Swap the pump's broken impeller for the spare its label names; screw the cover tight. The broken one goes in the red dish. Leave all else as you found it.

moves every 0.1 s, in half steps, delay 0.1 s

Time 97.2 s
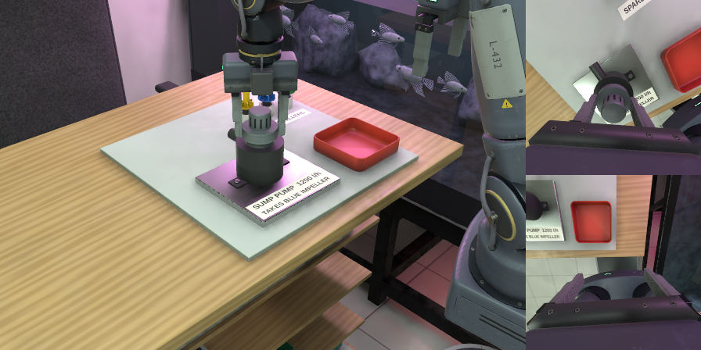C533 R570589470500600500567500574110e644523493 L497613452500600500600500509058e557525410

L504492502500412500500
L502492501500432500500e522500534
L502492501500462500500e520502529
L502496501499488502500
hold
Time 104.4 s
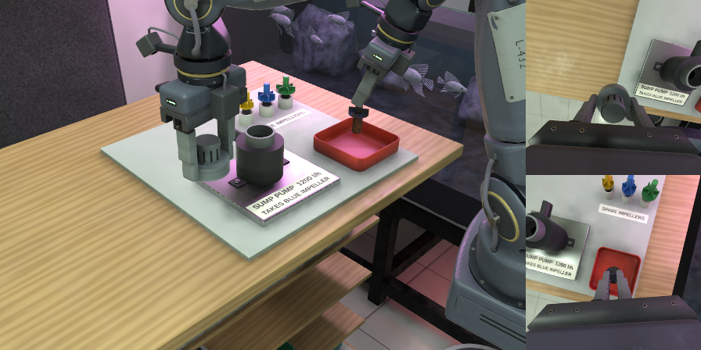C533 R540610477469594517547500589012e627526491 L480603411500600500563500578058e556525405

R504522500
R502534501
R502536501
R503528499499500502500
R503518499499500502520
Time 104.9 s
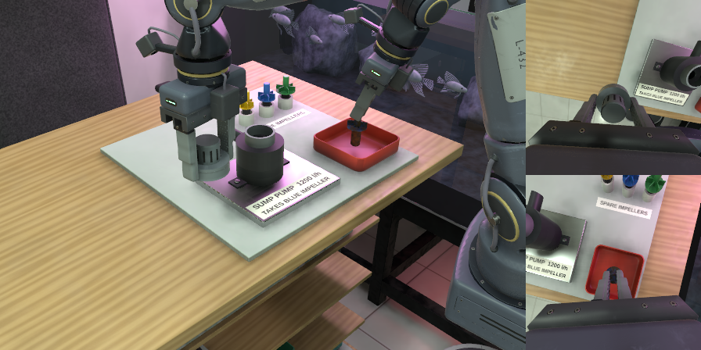C533 R540617477469594517546500589012e625527491 L480603411500600500563500578058e556525405

hold
hold
hold
hold
hold
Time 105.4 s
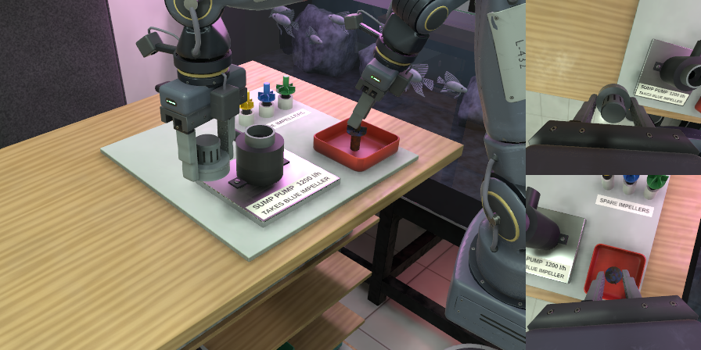C533 R540619477469593516547500589032e624527491 L480603411500600500563500578058e556525405

hold
hold
hold
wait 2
R503486499
R502472501
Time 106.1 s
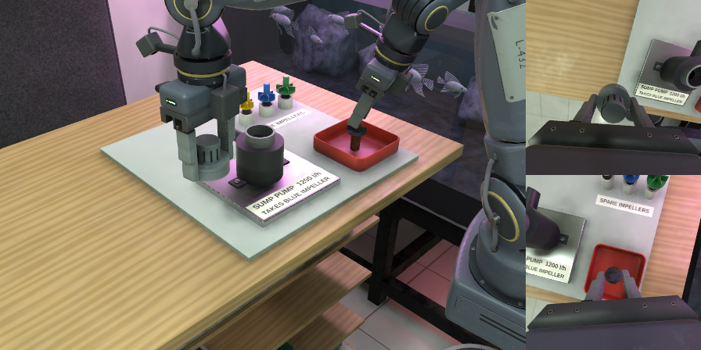C533 R540619477468593516547500589032e624527491 L480603411500600500563500578058e556525405

R493466510
R479470521
R457482542499498497500
R437494561
R426502572
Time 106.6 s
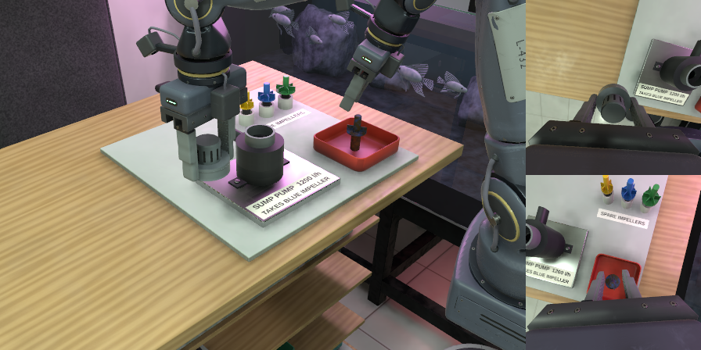C533 R536612480469594516546500589032e623528493 L480603411500600500563500578058e556525405

R422502575500498500500e441544533
R422502575
R422502575498498499500
R423502573
R430502567500498500500
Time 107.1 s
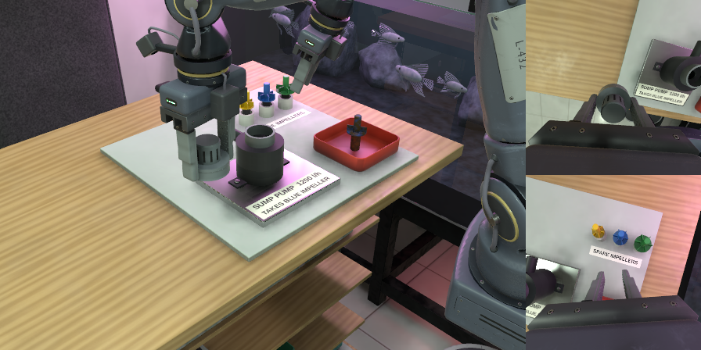C533 R513613502471595514545500590032e607540500 L480603411500600500563500578058e556525405

R448500551500496500500
R465498533
R480496520
R491498509500500500500
hold
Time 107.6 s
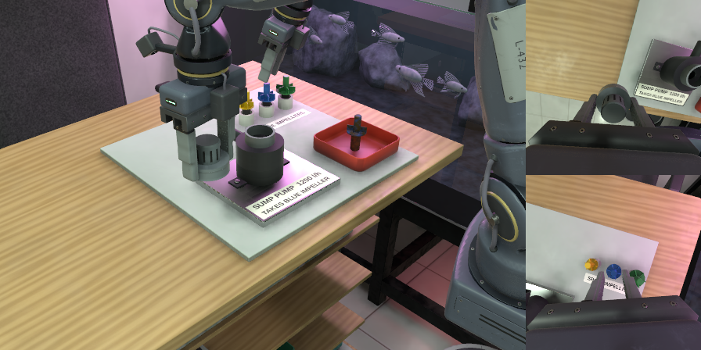C533 R500614514471595513543501590032e595552502 L480603411500600500563500578058e556525404

hold
R504496502502500501500
hold
R503500499
R503508499
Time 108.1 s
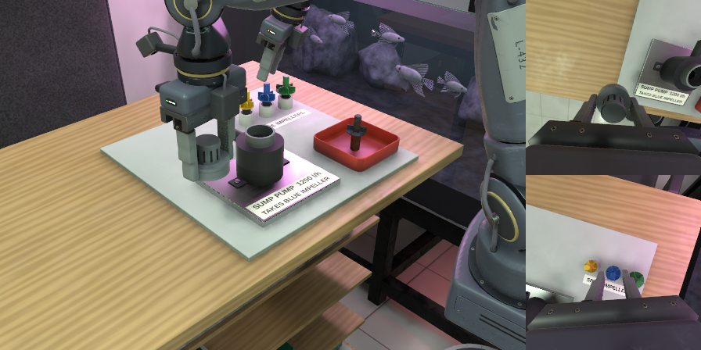C533 R499613514471595513542500591032e595552502 L480603411500600500563500578058e556525404

R503516499
R503524499
R503526499500500500468
R503520499
R503510499
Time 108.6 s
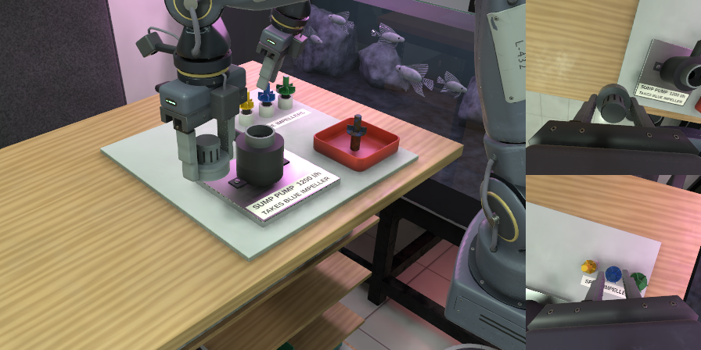C533 R499618514471595513542500591032e594553503 L480603411500600500563500578058e556525405

R503504499
hold
hold
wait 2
R503486499
R503466499
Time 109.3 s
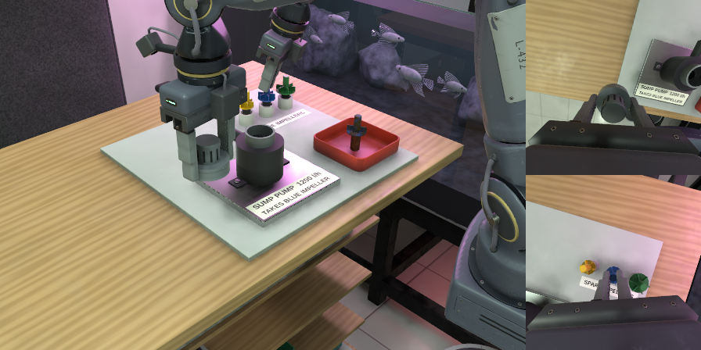C533 R499620514471595514543500590012e594553503 L480603411500600500563500578058e556525405

R502434496
R501412492
R502408472
R500418447
R500444419
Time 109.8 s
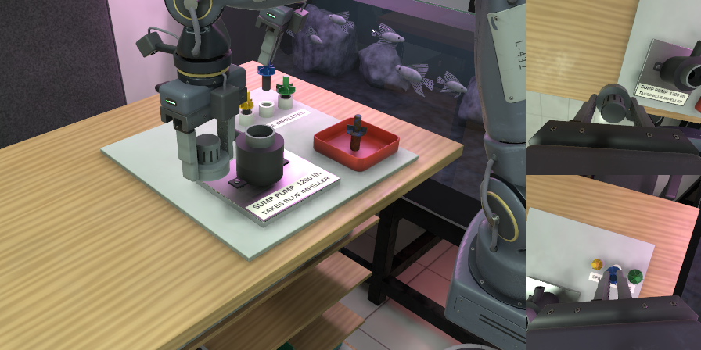C533 R499603511471595513542500591012e594550499 L480603411500600500563500578058e556525404

R499470401
R498482389
R497488391
R498488389
R497488391
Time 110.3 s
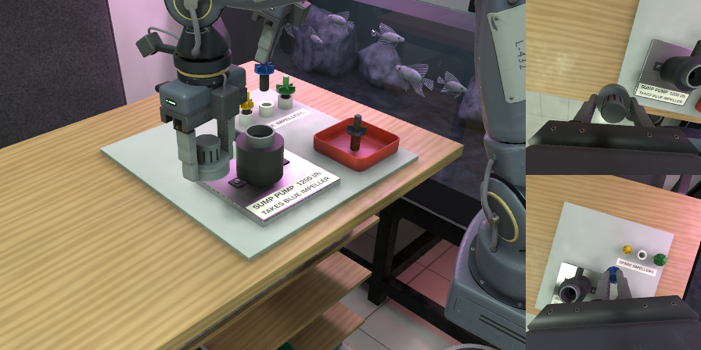C533 R498594484472595514543500591012e592547485 L480603411500600500563500578058e556525405

R497494391
R498502398
R499506420
R502506448
R502502472
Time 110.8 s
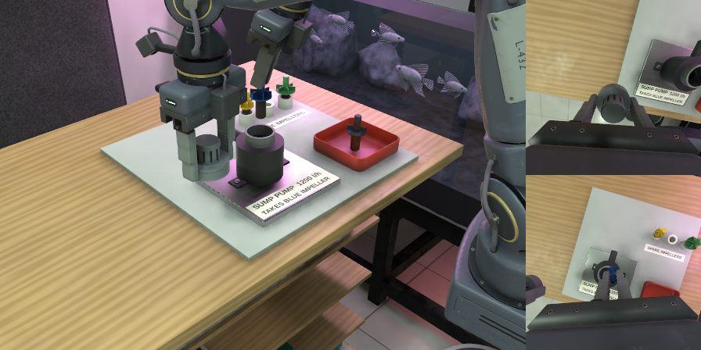C533 R496593457472595514543500590012e588549470 L480603411500600500563500578058e556525405

R502500486
hold
hold
hold
R504510502e497504512
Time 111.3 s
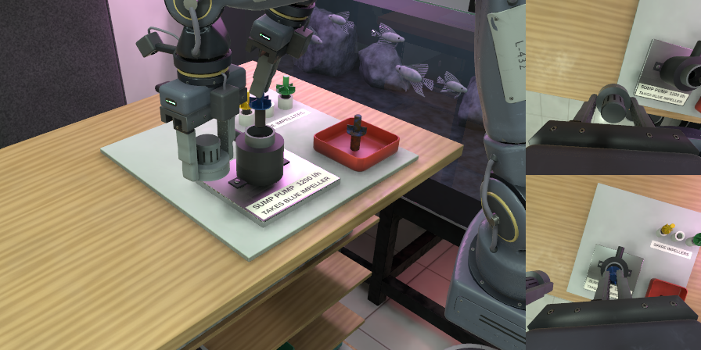C533 R496594453472595513543500591012e588550467 L480603411500600500563500578058e556525405

R504526502
R504538502
R504544500
R503544499
R502544501
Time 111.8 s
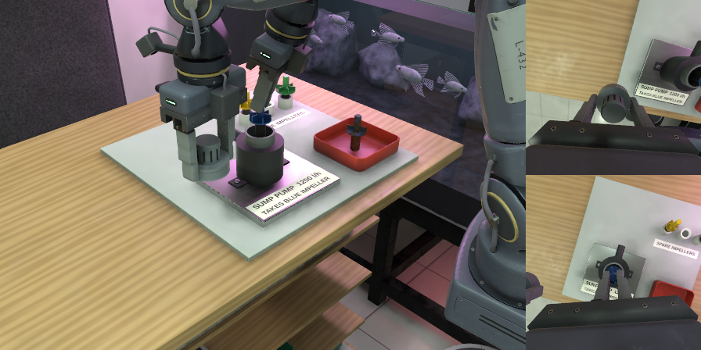C533 R496602453471595513542500591012e588550470 L480603411500600500563500578058e556525405

R504532502500498500500
R504520502
hold
R503502499
hold
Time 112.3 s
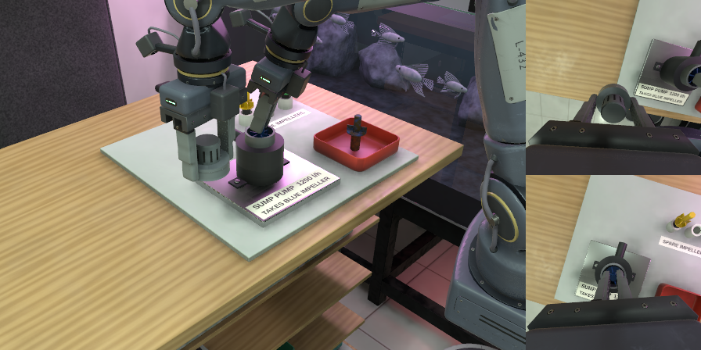C533 R496610453471595513542500591012e587551472 L480603411500600500563500578058e556525405

hold
R504500502500500500512
hold
hold
R503498499
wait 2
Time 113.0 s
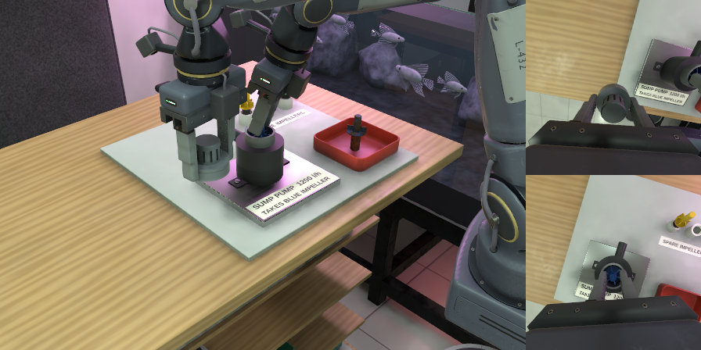C533 R496610453472595513542500591024e587551471 L480603411500600500563500578058e556525405

hold
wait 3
R502486501
R504474502
R510464502
R520462505 L504498502
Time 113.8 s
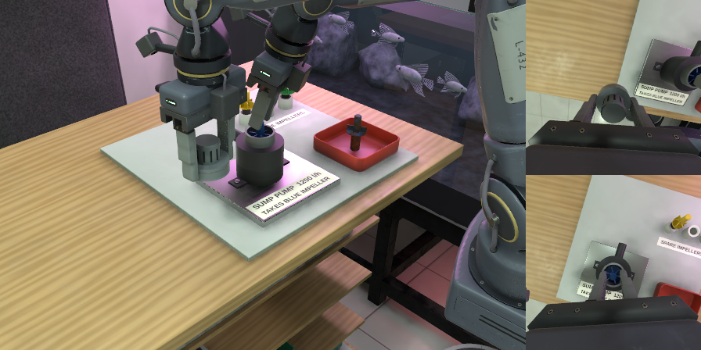C533 R497607453472595513542500591024e587550471 L480603411500600500563500578058e556525405

R546470514 L508498510
R573482522 L513498524
R591490528 L523498546
R599494529 L530498564
R600496532 L535498577
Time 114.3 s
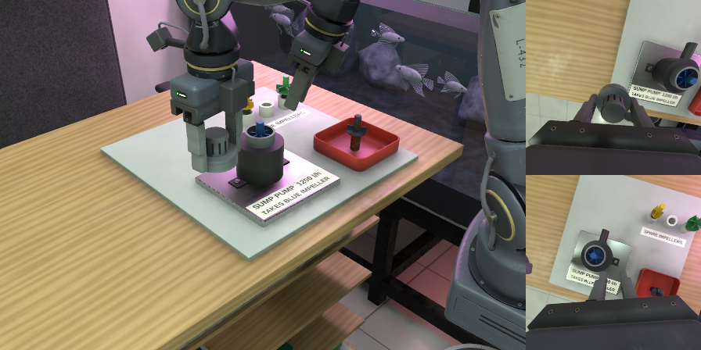C533 R513601458471595513542500591024e600538478 L483603418500600500563500578058e558524406

R598496531 L538500585
R595496528 L540500591
R585498525 L539498588502500501500
R562498517 L536498580
R541498512 L533498572e518506543
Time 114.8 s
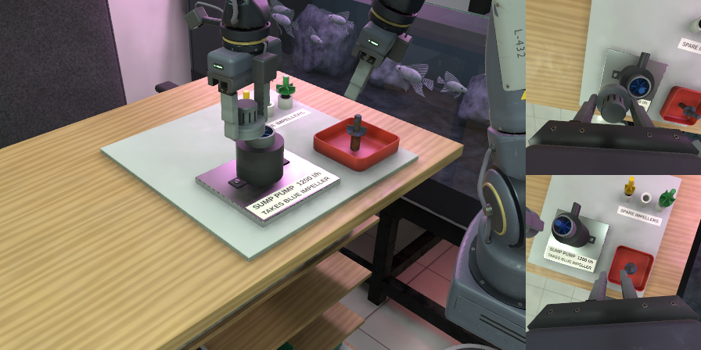C533 R537601466471595513542500591024e623526487 L493603442500600500563500578058e563524413

R524498506 L524500553e518508543
R514498504 L515500531e513506530
L510498516
L506498507
L503498503
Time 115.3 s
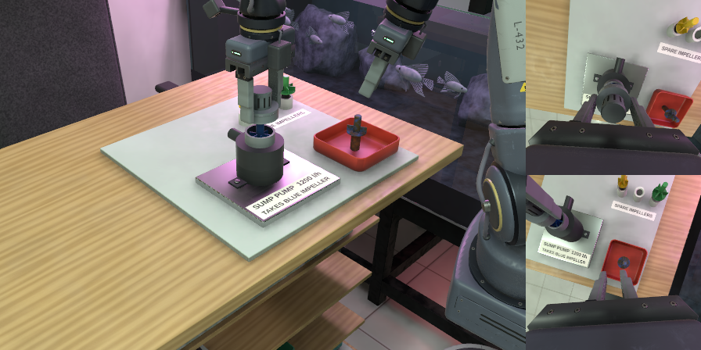C533 R542600468471595513542500591024e629525489 L498603452500600500563500578058e567525422

L502498501
hold
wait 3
R501500498
hold
hold
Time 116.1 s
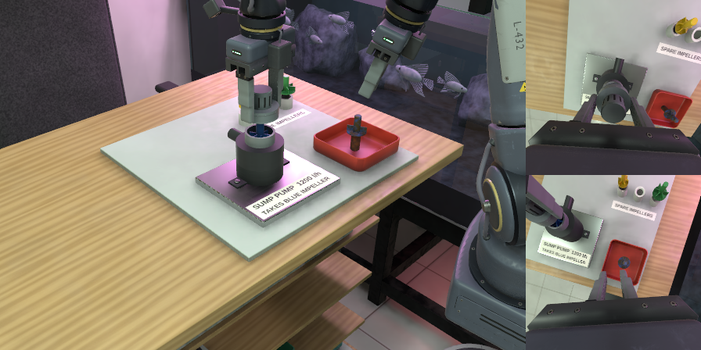C533 R542601467472595513542500591024e628525488 L498604453500600500563500578058e567525422

hold
R503498499 L503514499
L501528498
L501532498
L503530499
L503526499
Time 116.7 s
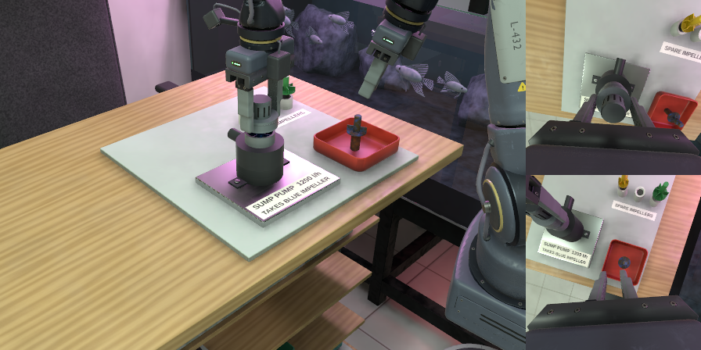C533 R542600467472595513542500591024e628525488 L497609452500600500563500578058e566526423

L503518499
L503508499
hold
hold
L503502499500516500500
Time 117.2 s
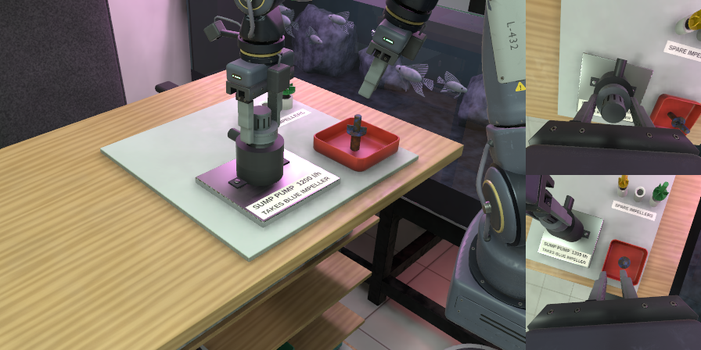C533 R542600467472595513542500591024e628525488 L497613453500600500563500578058e566527425

L503502499500536500500
L503502499500556500500
L503502499500574500500
L503502499500592500500
L504502500500604500500
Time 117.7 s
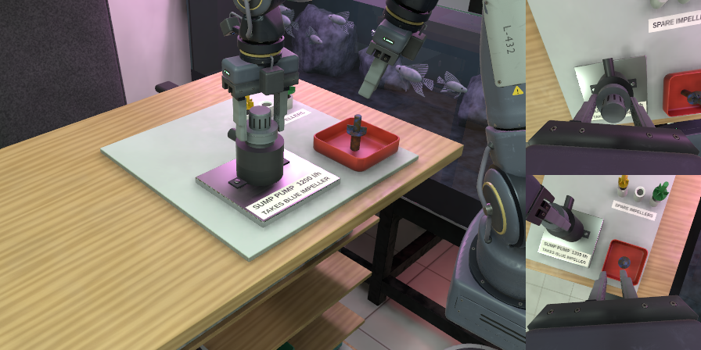C533 R542600467472595513542500591024e628525488 L497613452500600500591500541058e563526420

L504502500500610500500
L504502500500610500500
L506502501500610500500
L506502501500608500500
L507502499500610500500
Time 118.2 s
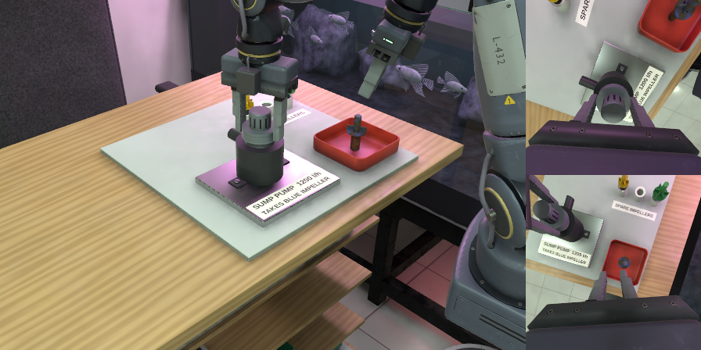C533 R541601467472595513542500591024e628525488 L497613452500600500583500445058e558525412

L507502499500610500500
L507502499500608500500
L509502500500610500500
L510502498500610500500
L508502497500610500500
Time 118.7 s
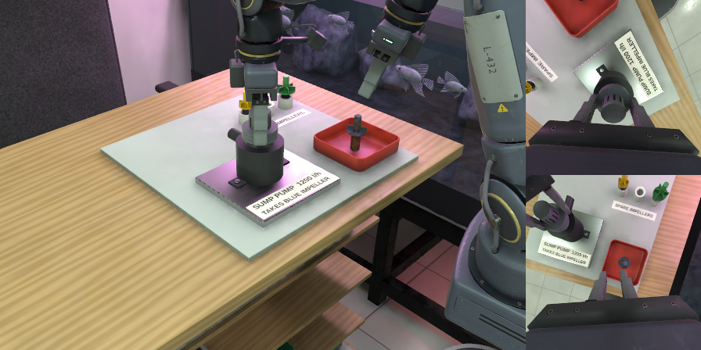C533 R541600467472595513542500591024e628525488 L497613453499600500497500400058e554526406

L508502497499608497500
L509502495499608497500
L509502495498610499500
L509502495498608499500
L507502494498608499500
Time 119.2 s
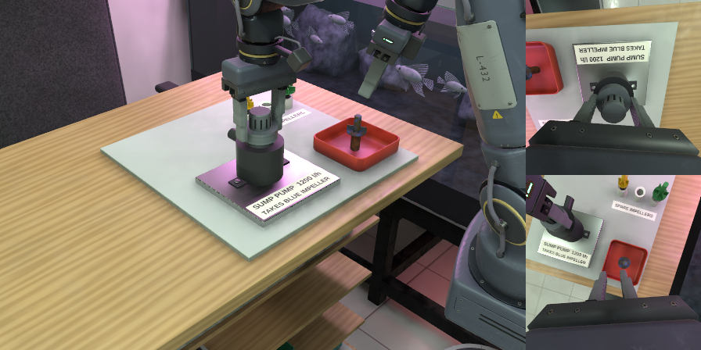C533 R541600467472595513542500591024e629525488 L497613453499600501413500450058e551527402

L507502494498610499500
L507502494498608499500
L505502494498608499500
L505502494497610501500
L505502494497608501500e495502496
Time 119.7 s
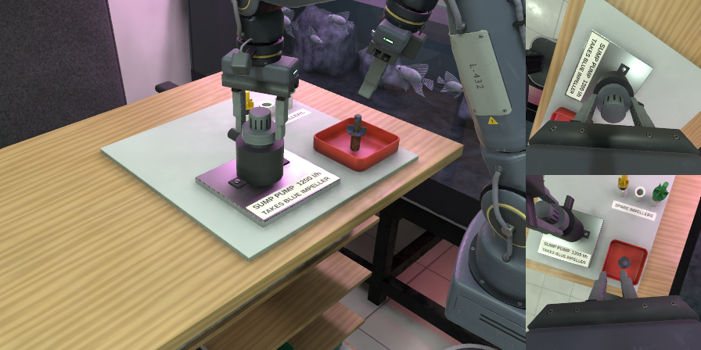C533 R542600467472595513542500591024e629525488 L497613453500600501412500548058e548528398

L502502495499608502500
L502502495500608500500
L502502495500608500500
L502502496499608502500
L502502496500608500500
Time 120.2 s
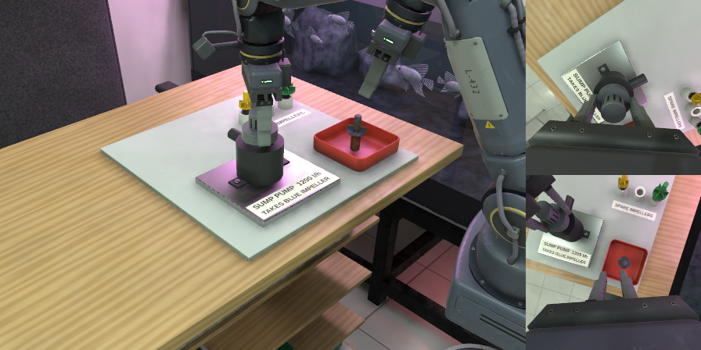C533 R542600467472595513542500591024e628525488 L497613453500600500494500600058e545529396

L502502496500606500500
L503502497500594500500
L503502499500572500510
L503502499500540500509
L503502499500514500500
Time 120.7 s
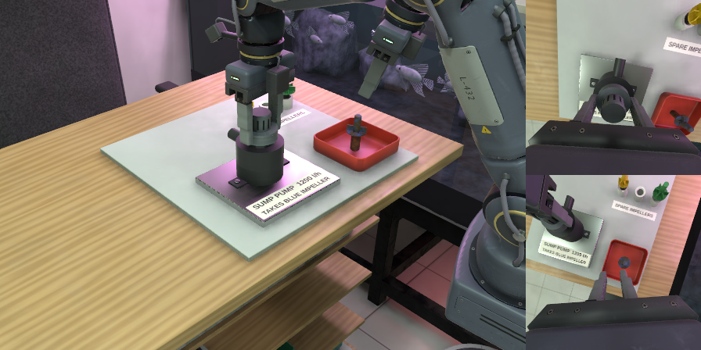C533 R542600467472595513542500591024e628525488 L497613452500600500569500573058e543530394

hold
hold
hold
hold
hold
L503498499500466500500
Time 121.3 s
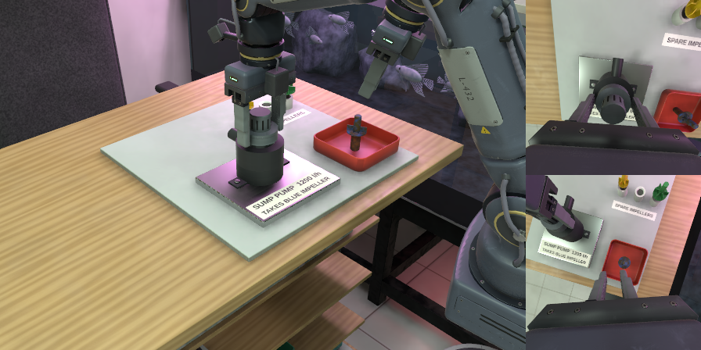C533 R542600467472595513542500591024e628525488 L497614452500600500571500571067e543530394

L503498499500432500500
L502496501500410500500
L502496501500398500500
L502498501499392502500
L503498499499394502500
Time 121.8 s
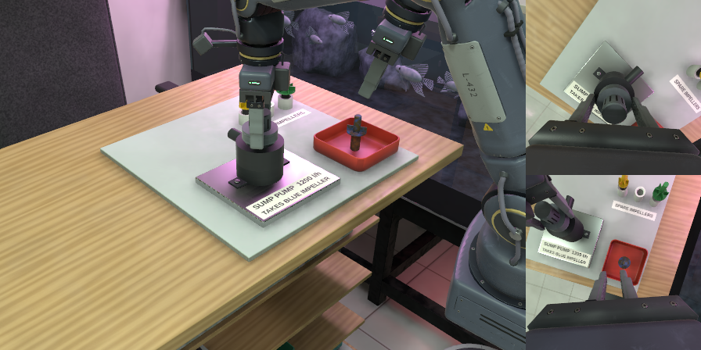C533 R542600467472595513542500591024e628525488 L497614452500600500504500600067e544529395

L504498500500392500500
L504498502500390500500
L502498501500390500500
L503498499500392500500
L503498499500392500500
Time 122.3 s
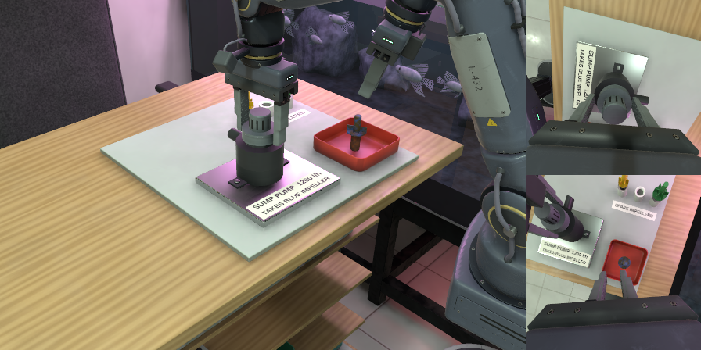C533 R542600467472595513542500591024e628525488 L497614452500600500417500556067e547528398

L502498501500394500500
L502498501500390500500
L503498499500390500500
L503498499500392500500
L503498499500392500500
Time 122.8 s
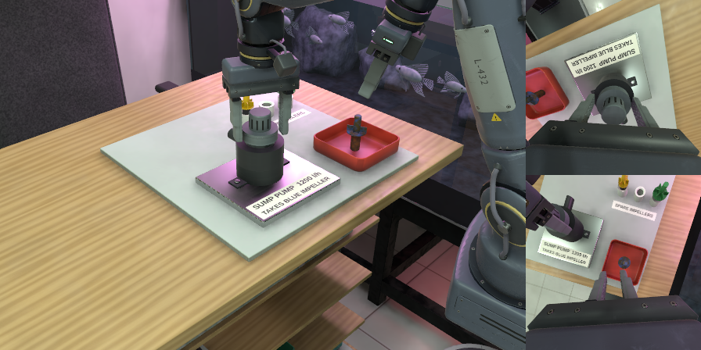C533 R542600467472595513542500591024e628525488 L497614452500600500409500459067e549527400

L502498501500392500500e514496522
L502500501500392500500
L504498502500392500500
L503498499500394500500
L503498499500394500500
